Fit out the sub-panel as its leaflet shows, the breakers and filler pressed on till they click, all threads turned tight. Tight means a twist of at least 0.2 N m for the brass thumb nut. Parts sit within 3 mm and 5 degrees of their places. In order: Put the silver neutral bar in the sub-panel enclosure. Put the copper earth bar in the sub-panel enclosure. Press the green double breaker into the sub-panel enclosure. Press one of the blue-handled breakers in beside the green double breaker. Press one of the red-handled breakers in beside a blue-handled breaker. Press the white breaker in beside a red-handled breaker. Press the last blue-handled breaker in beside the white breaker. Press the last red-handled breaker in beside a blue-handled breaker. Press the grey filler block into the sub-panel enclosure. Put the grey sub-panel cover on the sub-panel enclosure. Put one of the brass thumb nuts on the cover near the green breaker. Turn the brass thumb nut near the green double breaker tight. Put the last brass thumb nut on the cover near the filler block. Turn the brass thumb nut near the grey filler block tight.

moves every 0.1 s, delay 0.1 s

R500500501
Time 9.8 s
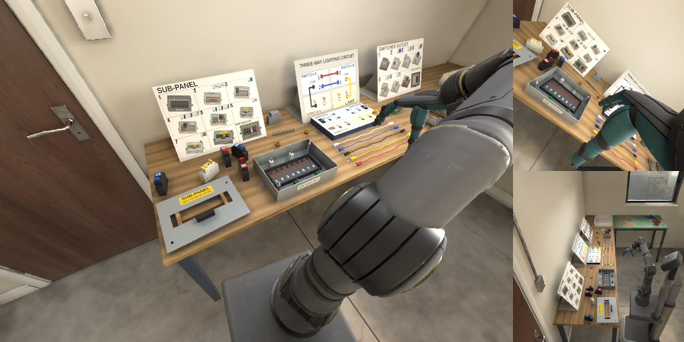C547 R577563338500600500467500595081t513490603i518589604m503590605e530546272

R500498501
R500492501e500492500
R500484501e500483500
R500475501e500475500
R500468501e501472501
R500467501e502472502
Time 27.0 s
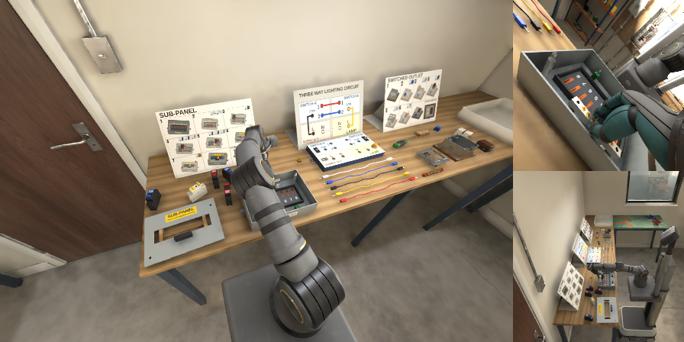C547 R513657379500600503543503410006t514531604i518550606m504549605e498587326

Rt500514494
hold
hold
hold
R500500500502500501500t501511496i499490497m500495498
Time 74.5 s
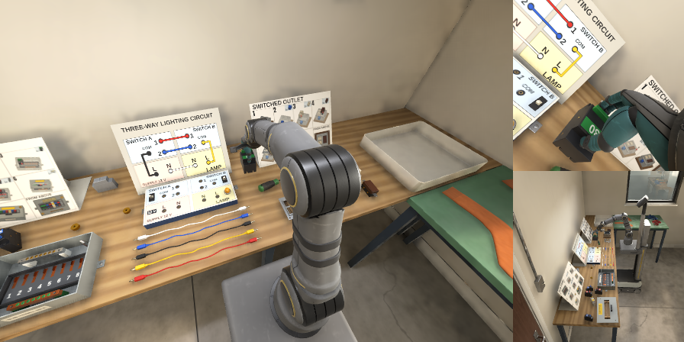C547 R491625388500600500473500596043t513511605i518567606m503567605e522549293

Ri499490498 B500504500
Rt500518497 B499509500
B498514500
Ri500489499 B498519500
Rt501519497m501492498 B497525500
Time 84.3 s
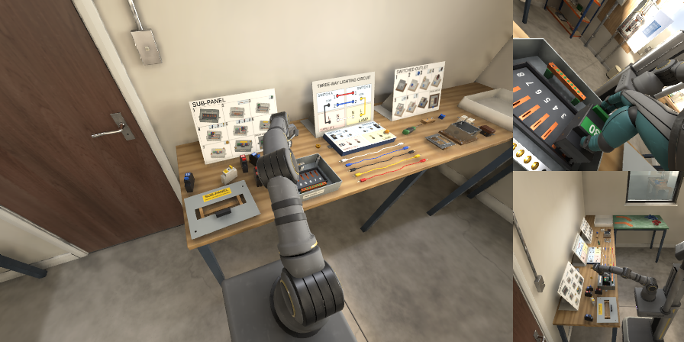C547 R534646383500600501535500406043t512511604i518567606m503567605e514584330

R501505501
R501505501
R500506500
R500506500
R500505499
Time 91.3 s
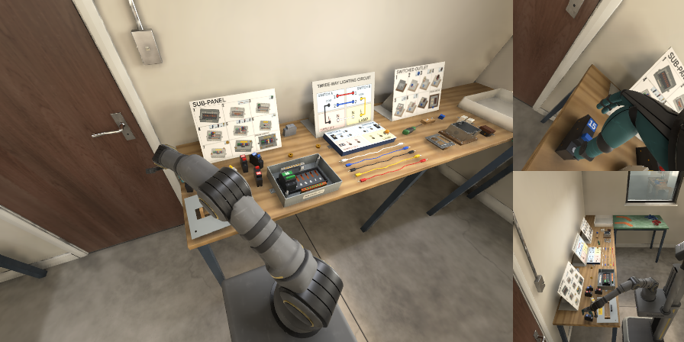C547 R424647384501600499487501599072t513497605i518581605m503582605e485577307

R506518499
R504520500
R503518500
hold
R502505500
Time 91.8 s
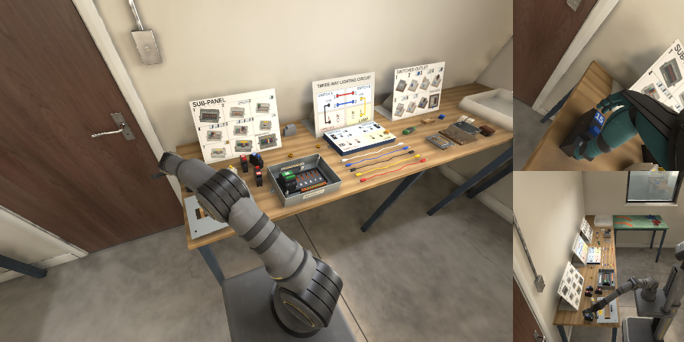C547 R425654384500600500488500599072t513497605i518581605m503582605e484578307

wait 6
R501499501
hold
hold
hold
Rt500506500i500495500m500495500
Rt500511500i500489500m500489500
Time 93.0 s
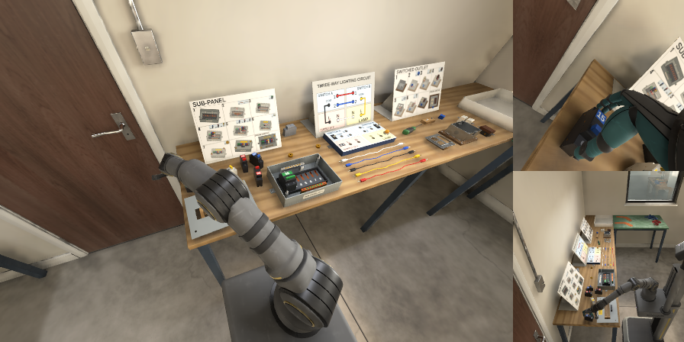C547 R426655384500600500488500599072t513497605i518581605m503582605e484578307

Rt500512500i500488500m500488500
Rt500511500i500488500m500492500
Rt500506500i500497500m500499499
Rt501523497i499487499m500495499
Rt503539491i499477496m501489498
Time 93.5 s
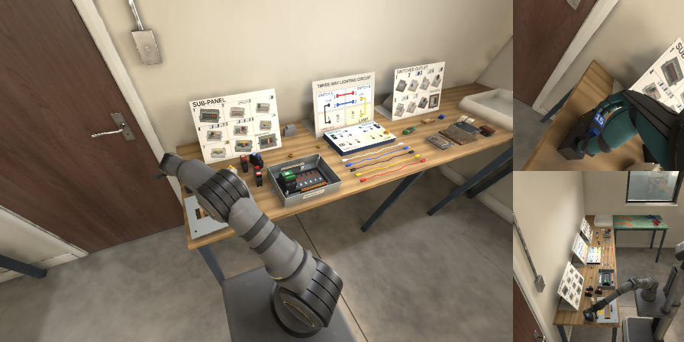C547 R426654384500600500488500599054t513506605i518571606m503573605e484578307

Rt503542488i499474495m501487498
R501501501t504539485i499469491m500485497
Rt504537486i499470492m500484497
Rt503532489i500475494m500487497
Rt502526493i501480496m501490498
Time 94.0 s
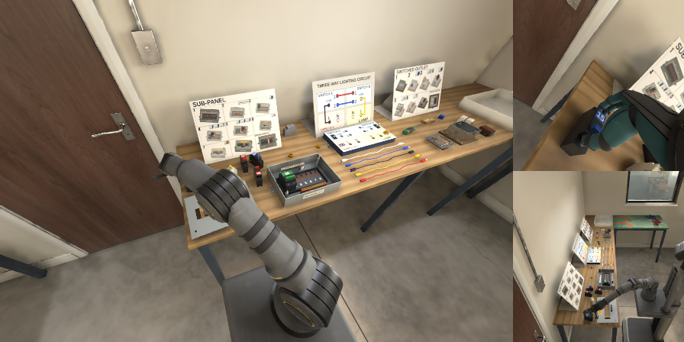C547 R425654384500600500487500599042t513514605i517568605m503568605e484578307

Rt502518496i500486498m500493499
Rt501514498i500489499m500495500
R501499500t501509499i500492499m500497500
R501490500t500507500i500494500m500498500
R501478500t501506500
R501458500t501512498i499492499m500497499
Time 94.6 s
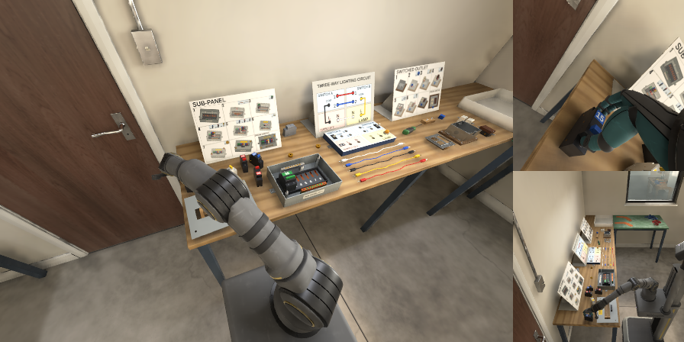C547 R426654384500600500488500599044t513511605i518567605m503568605e484578307

R502443500t501519497i499488498m500495499
R503435500t502527493i499482496m500492498
R508437500
R523451501500499500500t502526494
R540467501500497500500t502523495i500484497
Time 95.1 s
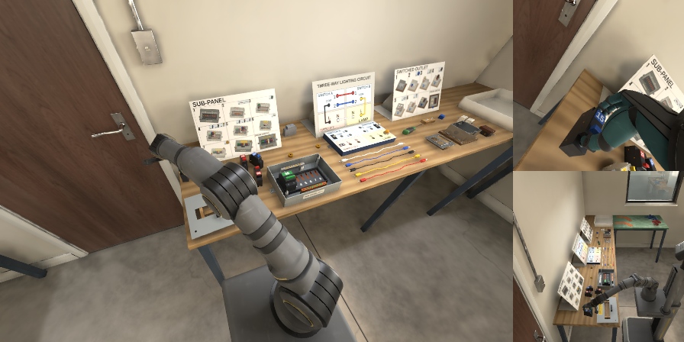C547 R426633384500600500488500599042t513512604i517567605m503568605e489571305

R556483502500496500500t502521496i500485498m500493499
R565492502499496500500t501518497i500488498m500495499
R570497502499496500500t501515498i500489499m500496500
R571499502499496500500t501513498i500490499
R571500502500496500500t501513498i500491499m500497500
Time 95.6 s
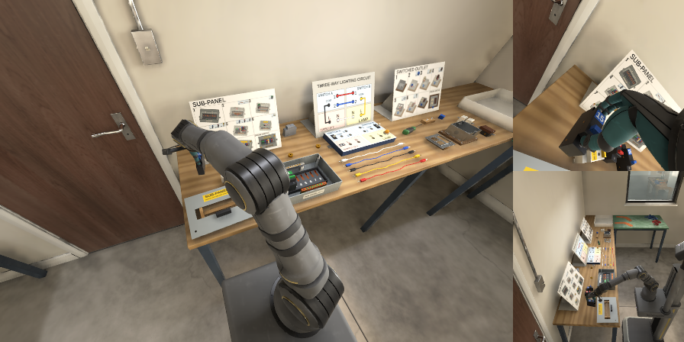C547 R447625384500600500483500599043t513512605i518567605m503568605e502558300

R571500502500496500500i500490499m500496499
R571500501500496500500t501516498i500489499m500495499
R571499501500496500500t501518497i500487498
R571499502500497499500t501519497m500494499
R571499502500496499500
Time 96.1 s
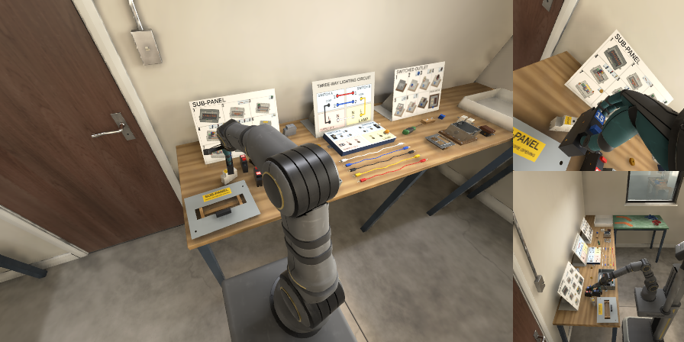C547 R473625385499600500478500597043t513512605i518567606m503568605e517550294

R571499502500496499500i499487498
R571500502499496500500
R571499502500496500500
R570499502500496500500
R570499502500496500500
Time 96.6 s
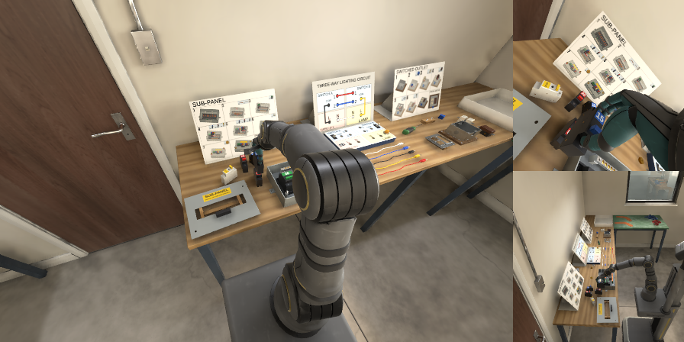C547 R505625386500600500472500596043t513512605i518567606m503568605e526548290

R570500502500496499500
R569500503500496499500
R566502502500496499500
R557508502500497500500
R545517501500498500500
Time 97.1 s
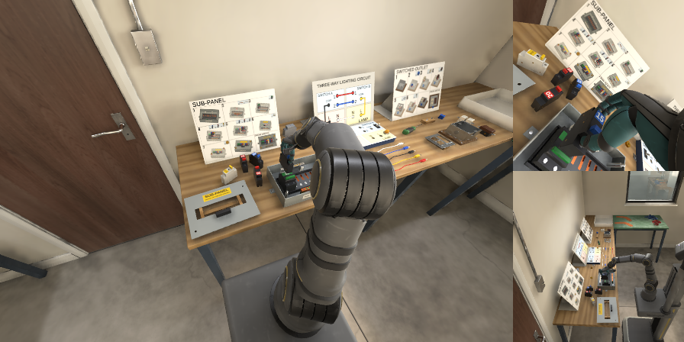C547 R533625387500600500467500594043t513512605i518567606m503568605e532549292

R529534501
R516547501
R506550500
R502542500
R500527500
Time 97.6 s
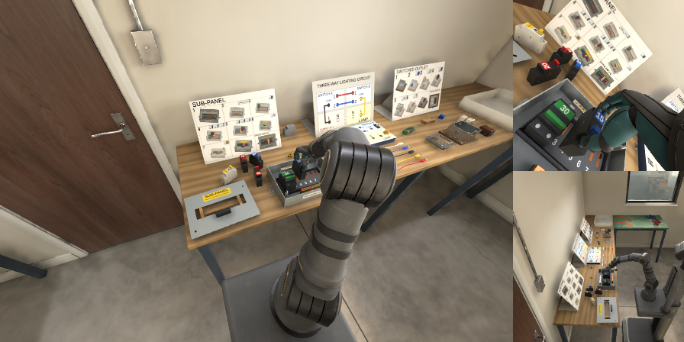C547 R545637387500600500465500594043t513512605i518567606m503568605e538552299

R500513500
R500504500
hold
hold
Rt502518497i500488498
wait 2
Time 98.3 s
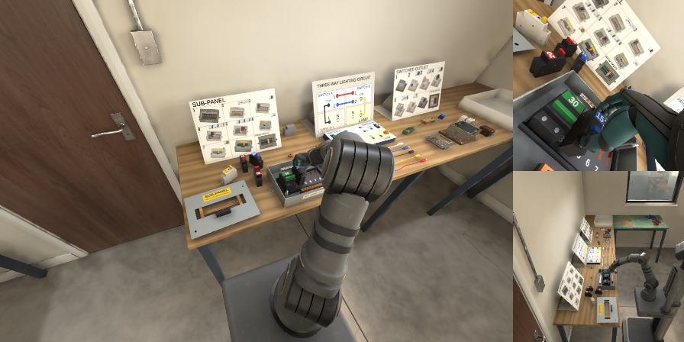C547 R545646387500600500466500594043t513512605i518567606m503568605e539554302

R499499500
hold
hold
R499500500
R497501500
R496501500
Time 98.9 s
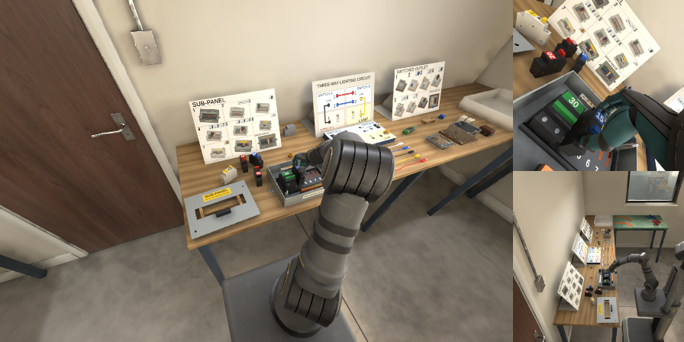C547 R545646387500600500466500594043t513512605i518567605m503568605e539554302

R494502499500499499500
R494502499
R495503499
R497504500
R499506500
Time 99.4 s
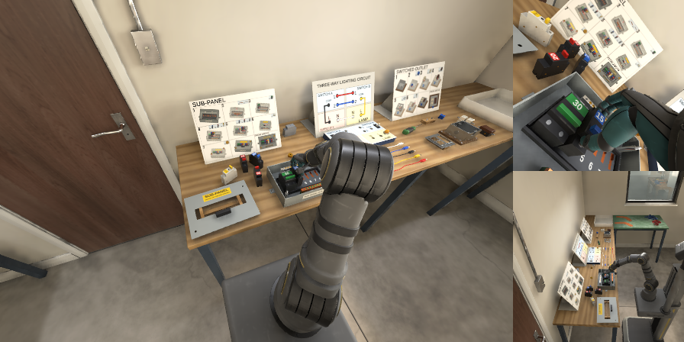C547 R543647387501600500465500594043t513512605i518567605m503568605e539554302

R500507500
R500507500
R500506500
R500506500
R500506500
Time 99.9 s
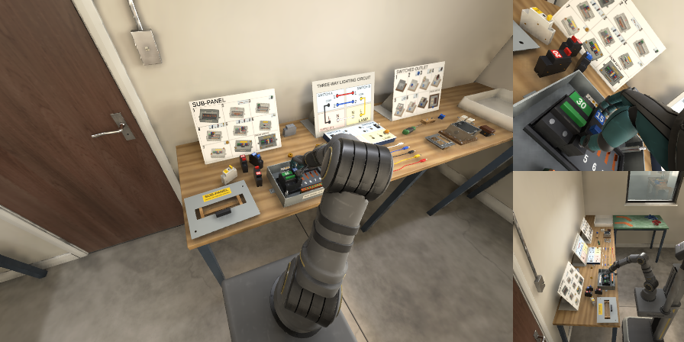C547 R543649387501600500465500594043t513512605i518567605m503568605e540554303

R500506500
R500505500
hold
hold
R500500501
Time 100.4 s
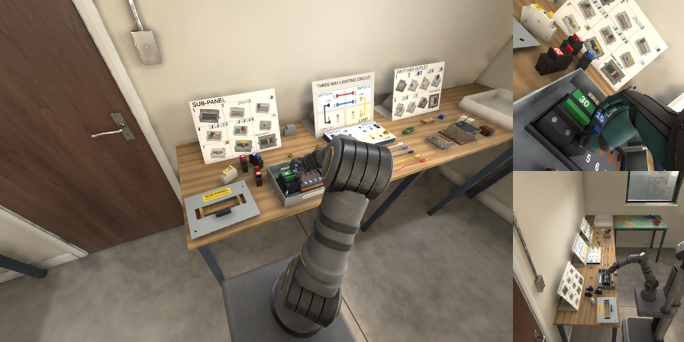C547 R543651387501600500465500594043t513512605i518567605m503567605e540555304

Rt500518497
hold
hold
hold
hold
R500503500t500511498i500492499m500497499
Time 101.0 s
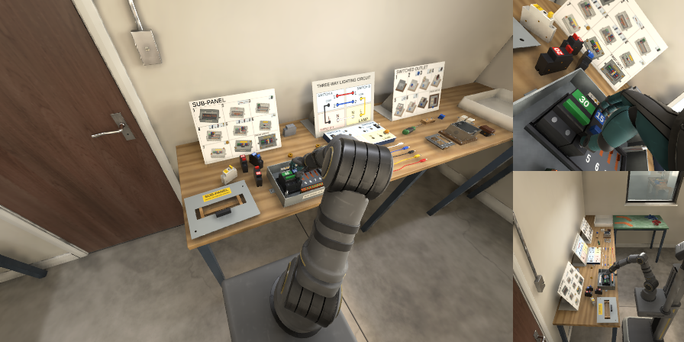C547 R543651387501600500465500594043t513512605i518567605m503567605e540555304

R500507500t500502500i500499500m500499500
R500508500t500499500i500501500m500501500
R500510500t500499500i500502500m500502500
R500511501t500498500i500503500m500503500
R500511501t500497500i500504500m500504500
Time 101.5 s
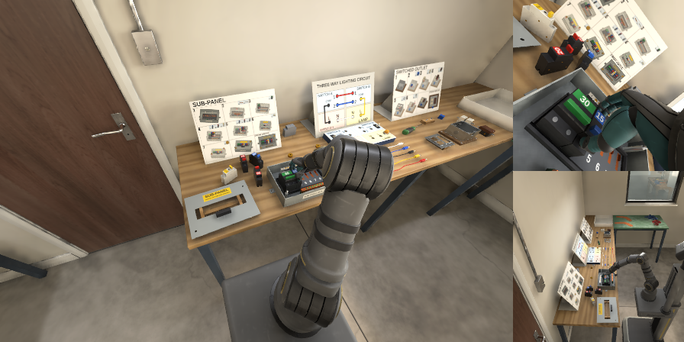C547 R543651387501600501465500594045t513510604i518567605m503568605e541555305

Rt500496500i500506500m500505500
Rm500505501
Rt500495501i500507501m500505501
Ri500508501
Rt500494501i500509501
Rt500493500i500510500m500504501
R500510501t500488499i500514499m500507500
R500509501t500482499i500522498m500514500
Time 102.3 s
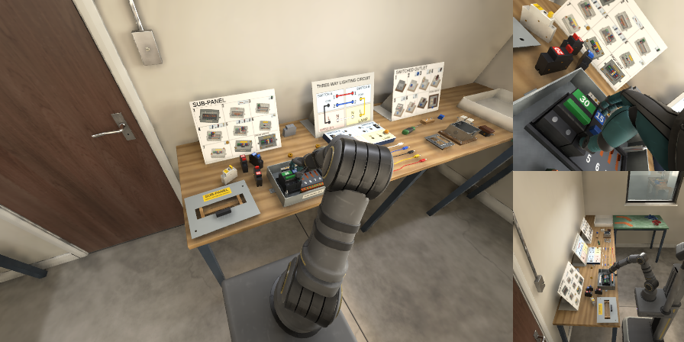C547 R543651387501600501465500594049t513509605i518568606m503573605e541555305

R500499501t500480498i499523497m500516499
R500484499t500481497i500507499
R498466500t500486496i500495501m500499500
R492452503t500501500i500491502m500495501
R480456509t499508502m500494501
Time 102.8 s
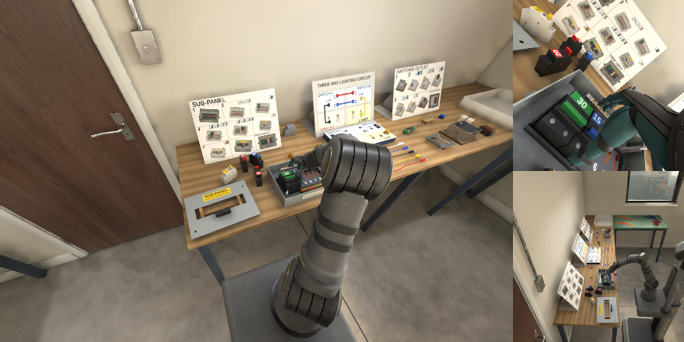C547 R543649386501600500465501594081t513490603i518589604m503588605e539554302

R464470516500501500500m500497500
R450484522499502500500t500506501
R440494526
R436498527500502500500
R434500527500502501500
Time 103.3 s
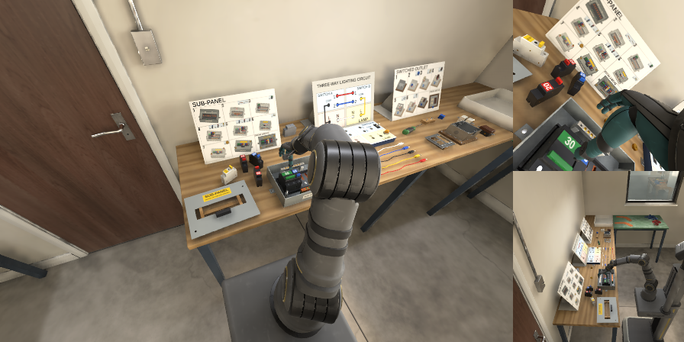C547 R528636393501600499466501594073t512497604i518582606m503582605e532552301

R434500527500503501500
R435500528500503501500
R435500528
R436501528501502500500
R444507526501502500500
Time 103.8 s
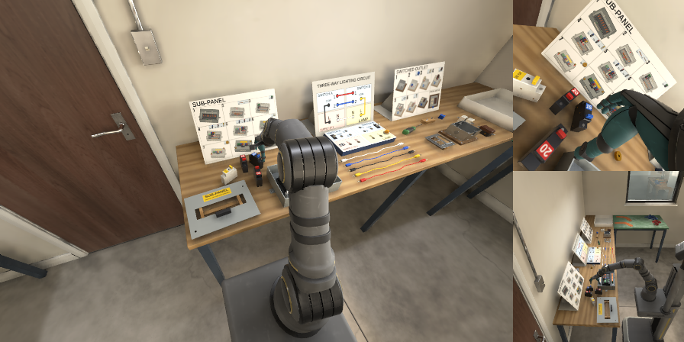C547 R502636404500600499469501595072t513497604i518582606m503582605e520557309

R456517523
R472526518
R486531511
R495527505
R499517501
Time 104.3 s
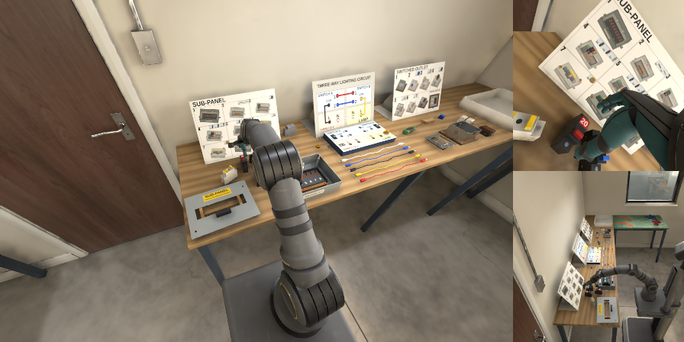C547 R485643413501600499471501596072t513497604i518582606m503582605e511567317

hold
hold
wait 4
R501500500
hold
hold
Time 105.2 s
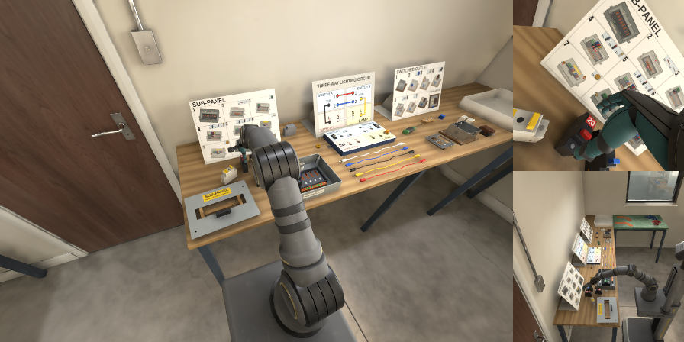C547 R484647413500600499471501596072t513497604i518582606m503582605e510569319

R501500500500501501500t500506500i500495500m500495500
R501502500t500512500i500490500m500489500
R501510501500502501500t500512500i500489500m500488500
R501518501t500512500i500490500m500488500
R501521500t500505500i500498500m500499500
R501519500t501518498i500489499m500494499
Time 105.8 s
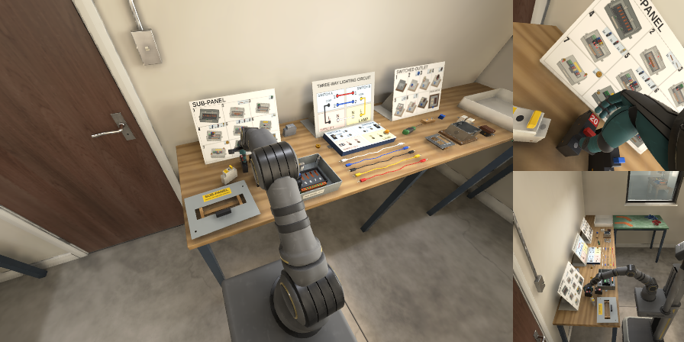C547 R484651413499600499472500596046t513511605i517569606m503568605e510570320

R501513499t500501500i500498500m500498500
Rt500506499i500494499m500495499
Rt500507499m500495499
Rt500510499i500493499m500494499
Rt500511499i500493500
Rt501512499i500492500
Rt501513498i500491499m500494499
Rt501514498
Rt501515498i500490499m500493499
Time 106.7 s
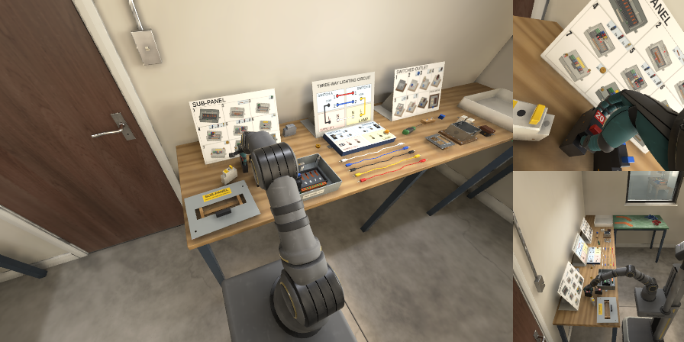C547 R484654413499600500473500596044t513512604i518568605m503568605e510571321

Rt501516498i500489499
Rt501517497m500492499
Rt501519497i499488499
Rt501520496i499487498
Rt501521496m501491499
R500496500t502522496i500486498
R500487500t502523495i500485497m501491498
R500470500i500485498
R500451500t501521496i499487498
R501440499t501520496i499488498m500492498
R502435497t501518497i499489499m500493499
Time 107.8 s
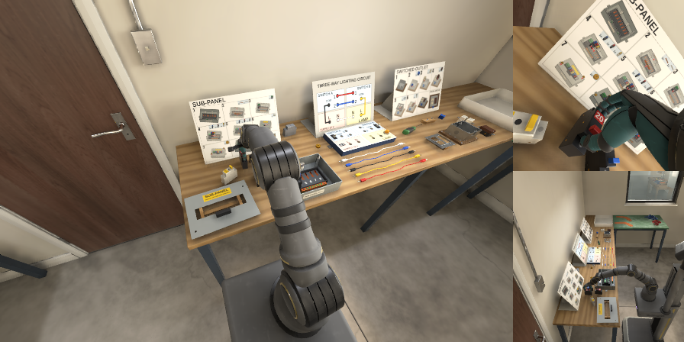C547 R484644413499600499473500596043t513512605i518567605m504567605e510568319

R510443492t501517497i500490499
R524459486t501516498i500491499m500494499
R540476481500499500500t501515498
R553489479500498500500
R561495478
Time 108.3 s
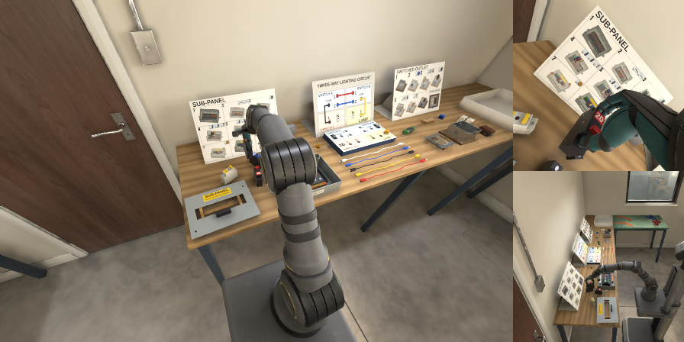C547 R493626409499600500472500596043t513512605i518567605m504568605e515560311

R565498478500498500500t501517497
R566499478500498500500
R566500479500497500500
R566500479t501518497i500489499m500493499
R566500479499497500500
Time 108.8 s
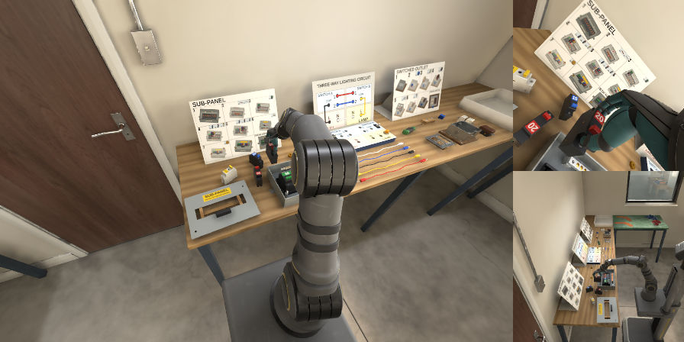C547 R516626401499600500469499595043t513512605i518567605m504568605e526553303

R565500479
R563500479500498499500i499489498
R557505481500498499500
R548511485
R534525489
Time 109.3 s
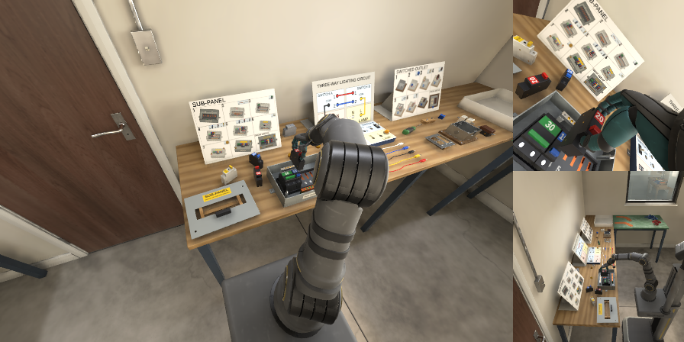C547 R544626392500600500466500594043t513512605i517567605m503567606e534551298

R520541494e508508515
R510549497
R504546499
R501534500
hold
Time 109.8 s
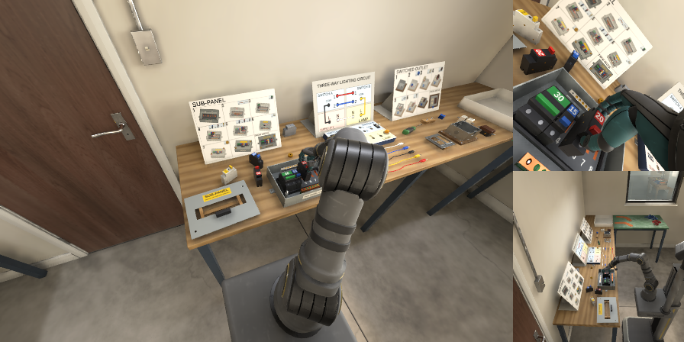C547 R551642389500600500466500594043t513512605i517567605m503567606e538554303

hold
hold
R500500500
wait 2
R498500500
R497500500
R495501499499499499500
